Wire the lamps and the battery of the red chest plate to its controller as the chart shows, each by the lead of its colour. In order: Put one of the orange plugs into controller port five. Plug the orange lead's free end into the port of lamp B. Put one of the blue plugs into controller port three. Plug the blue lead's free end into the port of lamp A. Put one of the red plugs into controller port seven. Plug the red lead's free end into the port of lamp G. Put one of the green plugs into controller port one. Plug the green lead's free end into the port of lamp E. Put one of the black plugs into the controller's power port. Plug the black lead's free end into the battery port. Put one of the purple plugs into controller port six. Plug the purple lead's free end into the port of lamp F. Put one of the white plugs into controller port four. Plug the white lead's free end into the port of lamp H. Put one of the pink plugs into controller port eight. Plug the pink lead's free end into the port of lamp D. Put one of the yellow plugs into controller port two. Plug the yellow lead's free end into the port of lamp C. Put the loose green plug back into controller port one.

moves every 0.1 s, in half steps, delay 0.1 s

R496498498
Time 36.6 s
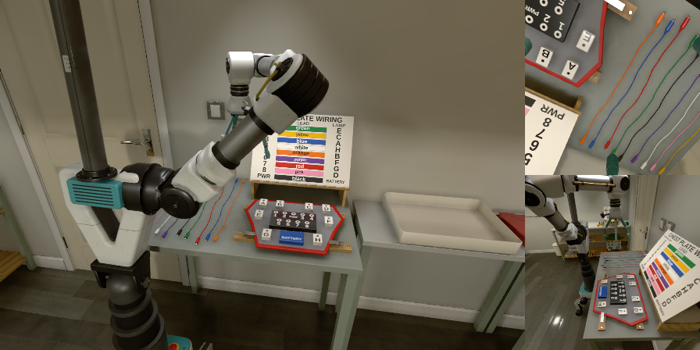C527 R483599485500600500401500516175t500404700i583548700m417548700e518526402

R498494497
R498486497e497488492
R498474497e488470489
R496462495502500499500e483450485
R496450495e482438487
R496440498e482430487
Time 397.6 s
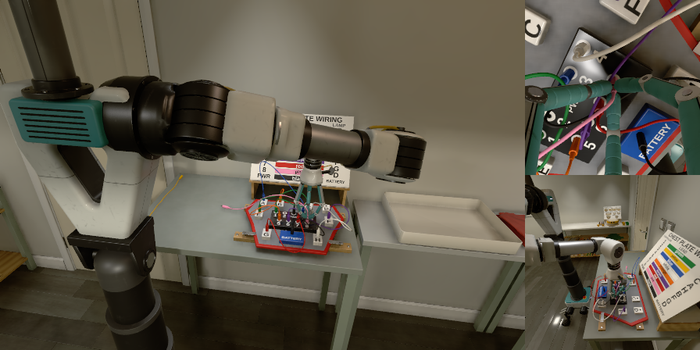C527 R544655472501600501486501401003t500493700i508504700m494505699e568557386

Rt500501500
Rt500502499
hold
Rt500503498m504499499
Rt500497500i500501500m496501501
Rt500490500i506505500m490504501
R498498497t500483500i512509500m484508501
R496488498t500480499i519512499m484509500
R496470498t500485500m486508500
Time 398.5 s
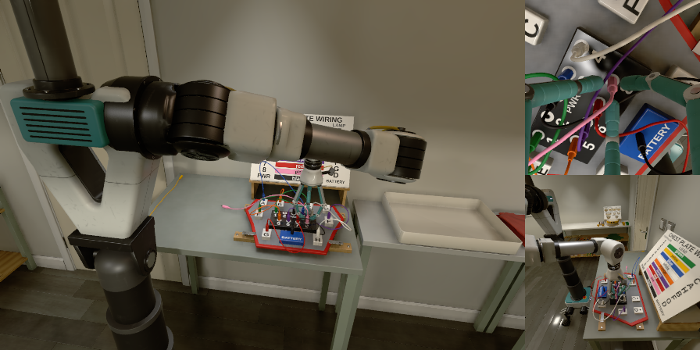C527 R544655471500600500486500401035t500475699i520512700m480511700e568557386

R496436498t500493500i507504500m489506500
R493404501m495503500
R484380505500502500500t500501500m499500500
R467372511498508501500i500499500m502500500
R446392522498530501500i500499500
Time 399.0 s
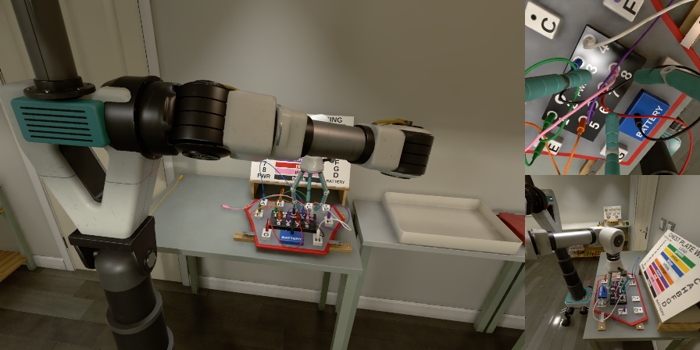C527 R543638472500600501485501401051t500469699i527516700m472516700e569552385

R428422532498556501500
R415456537498584501500e484508557
R412478540498606501500
R412492540500618503500
R413498539501626502500
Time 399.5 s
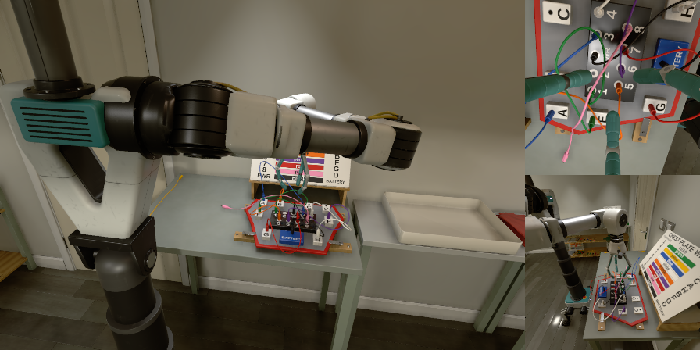C527 R528628479500600500436500423050t500469699i527515700m473516700e566553396

R413500539501628502500
R412500537500628503500
R410498538500628503500
R410500538500628503500
R410500538500628503500
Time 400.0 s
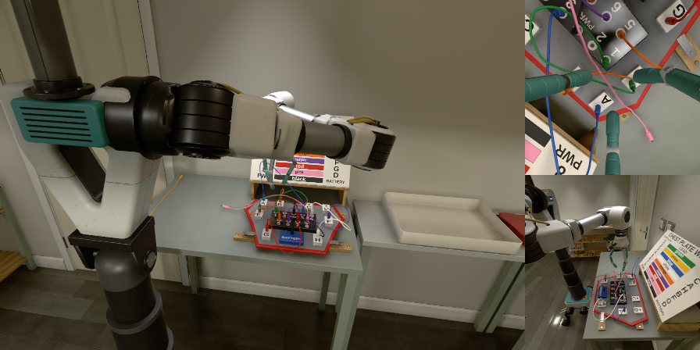C527 R511629487499600501400499499050t500469699i527515700m473516700e559560408

R413500539500628503500e455530559
R413500539500628503500e452528559
R412500537500628503500
R410500538500628503500
R410500538500626503500
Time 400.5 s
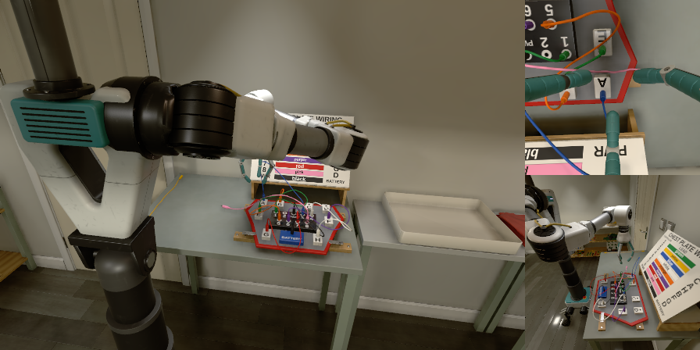C527 R494629496498600502435498576050t500469699i527515700m473516700e548567420

R412510537500620503500
R415526537500612503500
R421562535500592503500
R422598534500572503500
R427628530500554503500
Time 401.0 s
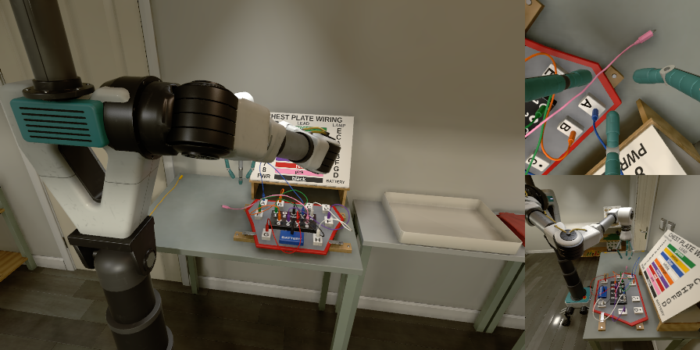C527 R477637503498600502501498600050t500469699i527515700m473516700e534576430

R431640529501542502500e429564513
R442626523503532500500e438552511
R452602517503524500500
R470562511
R485532504
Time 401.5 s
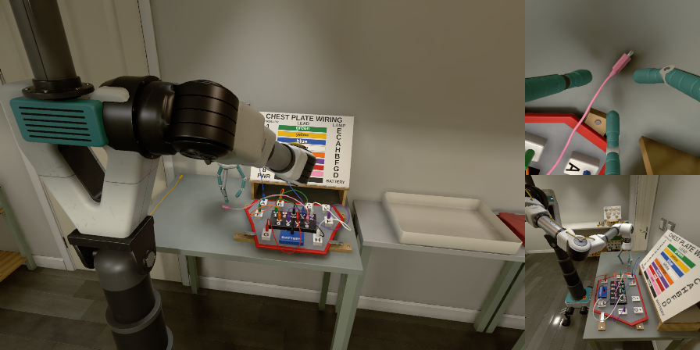C527 R467660508498600502524499597050t500469699i527515700m473516700e522586432

R493510501
hold
hold
hold
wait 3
R499498498
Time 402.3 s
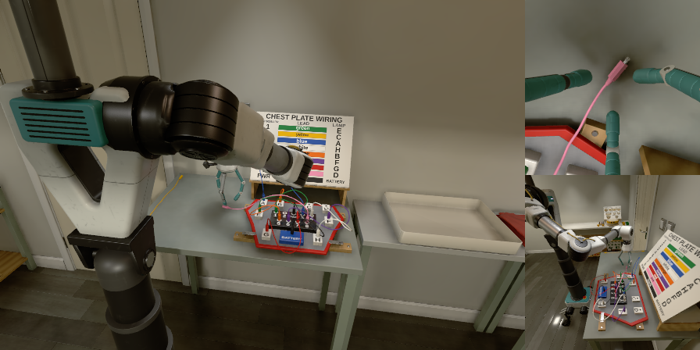C527 R466662509498600503524498597050t500469699i527515700m473516700e522587432

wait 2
R499500498499480498500
R499502498499458498500
R496502498499440498500
R496502501499438498500
R496500501500454500500
hold
